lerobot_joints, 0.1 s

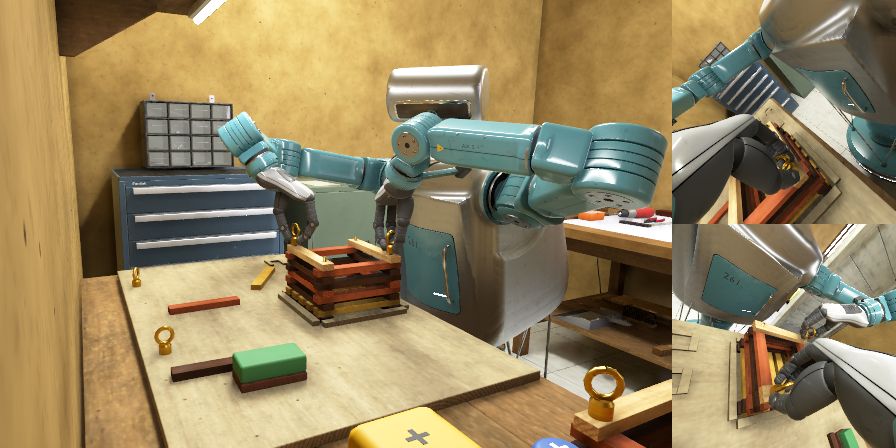R joints 117 11 -83 68 131 -93 -75, 506 8 142, 0 0 -100, -74 67 0, 12, tips 16 34 123, 21 61 124, 4 61 124. L joints 138 64 -99 132 131 -62 -33, 368 149 143, 0 -1 -100, 12 99 -1, 11, tips 15 -33 124, 21 -58 125, 4 -60 125. Torso joints 133. Base. Camera 877 891 338, -46 -87 -18, -89 46 1
{"right_j1.pos": 116.9, "right_j2.pos": 10.7, "right_j3.pos": -83.0, "right_j4.pos": 68.0, "right_j5.pos": 131.5, "right_j6.pos": -92.7, "right_j7.pos": -74.6, "right_grip.pos": 13, "right_thumb_x.pos": 15.5, "right_thumb_y.pos": 33.9, "right_thumb_z.pos": 123.2, "right_index_x.pos": 21.3, "right_index_y.pos": 61.3, "right_index_z.pos": 124.5, "right_middle_x.pos": 4.1, "right_middle_y.pos": 60.9, "right_middle_z.pos": 124.2, "left_j1.pos": 138.0, "left_j2.pos": 63.7, "left_j3.pos": -99.3, "left_j4.pos": 132.0, "left_j5.pos": 131.3, "left_j6.pos": -62.2, "left_j7.pos": -33.0, "left_grip.pos": 11, "left_thumb_x.pos": 15.2, "left_thumb_y.pos": -33.1, "left_thumb_z.pos": 124.3, "left_index_x.pos": 21.0, "left_index_y.pos": -58.1, "left_index_z.pos": 125.2, "left_middle_x.pos": 4.3, "left_middle_y.pos": -59.8, "left_middle_z.pos": 125.5, "t1.pos": 133.1, "forward.pos": 0.0, "left.pos": 0.0, "turn_left.pos": 0.0}

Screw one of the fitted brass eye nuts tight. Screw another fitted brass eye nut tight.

{"right_j1.pos": 117.0, "right_j2.pos": 11.7, "right_j3.pos": -83.0, "right_j4.pos": 69.5, "right_j5.pos": 131.3, "right_j6.pos": -91.0, "right_j7.pos": -72.2, "right_grip.pos": 0, "right_thumb_x.pos": 15.5, "right_thumb_y.pos": 36.6, "right_thumb_z.pos": 122.4, "right_index_x.pos": 21.1, "right_index_y.pos": 58.6, "right_index_z.pos": 123.3, "right_middle_x.pos": 4.1, "right_middle_y.pos": 60.4, "right_middle_z.pos": 124.0, "left_j1.pos": 137.1, "left_j2.pos": 63.0, "left_j3.pos": -98.7, "left_j4.pos": 131.1, "left_j5.pos": 132.4, "left_j6.pos": -63.2, "left_j7.pos": -35.8, "left_grip.pos": 0, "left_thumb_x.pos": 16.2, "left_thumb_y.pos": -42.1, "left_thumb_z.pos": 121.3, "left_index_x.pos": 21.0, "left_index_y.pos": -52.1, "left_index_z.pos": 123.2, "left_middle_x.pos": 4.3, "left_middle_y.pos": -56.8, "left_middle_z.pos": 123.5, "t1.pos": 133.2, "forward.pos": -0.1, "left.pos": 0.1, "turn_left.pos": 0.0}
